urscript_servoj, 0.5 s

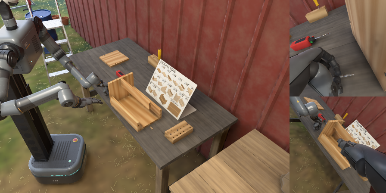R joints -3 62 4 115 86 -71 -37, 484 -349 1086, 1 0 -100, 57 82 0, 28, tips 58 103 74, 33 143 97, 6 153 102, -22 144 97. L joints 14 18 -49 72 -14 -63 113, 542 141 800, 12 -21 -97, -65 -75 8, 0, tips 17 -35 108, 24 -51 110, 6 -44 68, -13 -41 61. Torso joints 836. Base. Camera 825 -1329 2048, 0 76 -66, 100 -2 -1
servoj([-0.0567, 1.0859, 0.0681, 2.0100, 1.5010, -1.2416, -0.6419]) # right
rq_move(180) # right
set_thumb([0.058, 0.103, 0.074]) # right
set_index([0.033, 0.143, 0.097]) # right
set_middle([0.006, 0.153, 0.102]) # right
set_ring([-0.022, 0.144, 0.097]) # right
servoj([0.2362, 0.3080, -0.8505, 1.2506, -0.2454, -1.0989, 1.9649]) # left
rq_move(255) # left
set_thumb([0.017, -0.035, 0.108]) # left
set_index([0.024, -0.051, 0.110]) # left
set_middle([0.006, -0.044, 0.068]) # left
set_ring([-0.013, -0.041, 0.061]) # left
set_torso([0.836])
set_base([0.000, 0.000, 0.0000])

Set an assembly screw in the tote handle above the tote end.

servoj([-0.0558, 1.0859, 0.0673, 2.0093, 1.5009, -1.2416, -0.6418]) # right
set_thumb([0.058, 0.103, 0.073]) # right
set_index([0.033, 0.143, 0.096]) # right
servoj([0.2199, 0.3262, -0.8297, 1.3385, -0.2341, -1.1557, 1.9262]) # left
set_thumb([0.017, -0.038, 0.107]) # left
set_index([0.024, -0.049, 0.108]) # left
set_base([0.000, 0.000, -0.0005])
